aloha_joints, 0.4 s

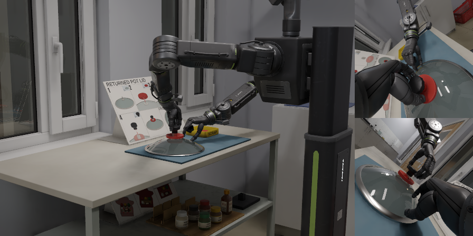R joints 68 33 -109 100 -45 -14 114, 477 48 44, 25 47 -85, 40 75 53, 19, tips 12 18 105, 13 62 105, 5 36 62, -8 34 55, -18 32 50. L joints 101 49 -126 105 118 -32 -44, 475 145 101, 0 2 -100, -21 98 2, 48, tips 13 -9 104, 17 -70 105, 3 -70 105, -10 -69 102, -23 -72 92. Torso joints 678. Base. Camera -732 1701 494, 60 -78 -18, -79 -61 0
[1.767, 0.853, -2.196, 1.827, 2.056, -0.551, -0.771, 0.60, 0.013, -0.009, 0.104, 0.017, -0.070, 0.105, 0.003, -0.070, 0.105, -0.010, -0.069, 0.102, -0.023, -0.072, 0.092, 1.188, 0.580, -1.911, 1.750, -0.778, -0.245, 1.989, 0.23, 0.012, 0.018, 0.105, 0.013, 0.062, 0.105, 0.005, 0.036, 0.062, -0.008, 0.034, 0.055, -0.018, 0.032, 0.050, 0.678, 0.000, 0.000, 0.000]

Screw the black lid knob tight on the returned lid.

[1.907, 0.839, -2.380, 2.023, 1.169, -0.371, 0.531, 0.60, 0.013, -0.009, 0.104, 0.017, -0.070, 0.105, 0.003, -0.070, 0.105, -0.011, -0.070, 0.102, -0.023, -0.072, 0.092, 1.191, 0.578, -1.912, 1.751, -0.775, -0.249, 1.989, 0.25, 0.014, 0.016, 0.105, 0.013, 0.062, 0.105, 0.005, 0.036, 0.062, -0.008, 0.034, 0.055, -0.017, 0.032, 0.050, 0.675, 0.000, 0.000, 0.000]
